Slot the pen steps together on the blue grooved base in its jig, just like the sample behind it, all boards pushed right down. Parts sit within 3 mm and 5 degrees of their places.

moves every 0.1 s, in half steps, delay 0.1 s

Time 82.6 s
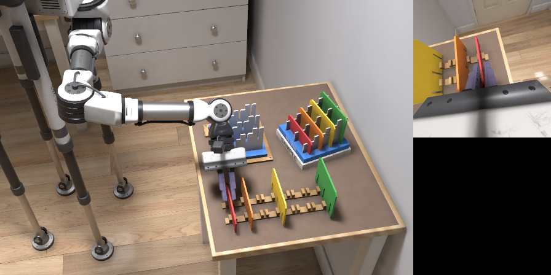C546 R506761441509570430401499486004e412705480

R498498499
R498490499
R499476502e500482500
R498452512e497466501
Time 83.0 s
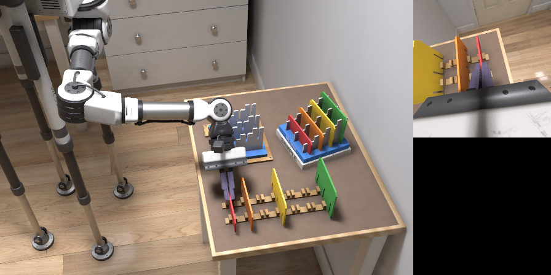C546 R506759441509571430401498486003e412703480

R496434528
R495442560
R493456587
R491470605
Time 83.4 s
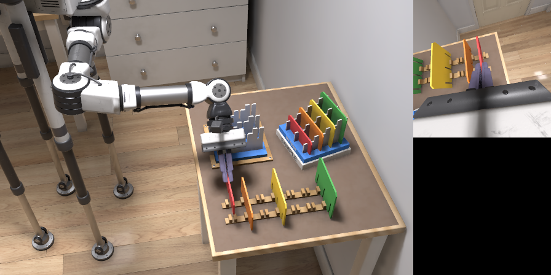C546 R505748452509570430401499486003e412696481

R490478614
R488482617e528478506
R490484618e536452511
R488484617e546432519
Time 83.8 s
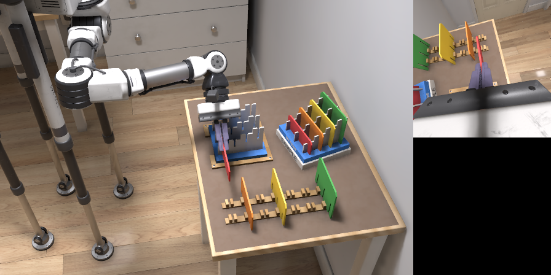C546 R503744476509570429401499486003e416691482

R489484615e550436521
R489486609e552460520
R492488597e552466521
R494492568e539466521
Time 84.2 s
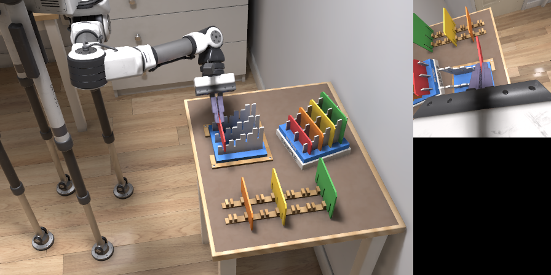C546 R502740498509570429401499486003e427680486

R496494539e523468517
R498498516e510482508
hold
hold
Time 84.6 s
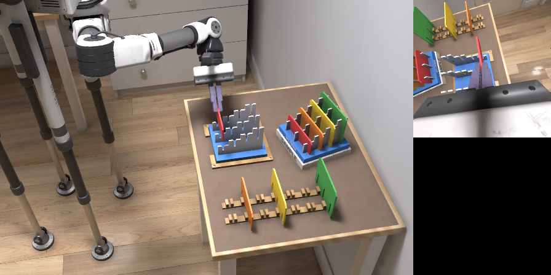C546 R501739503509570429401498487003e430676488

hold
R500512500
R500524500
R500532500
R502532501
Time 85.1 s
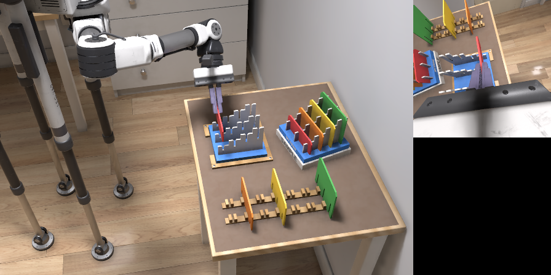C546 R501743503508570429401498487003e431678488

R502528501
R502520501
R500516500
R500516500
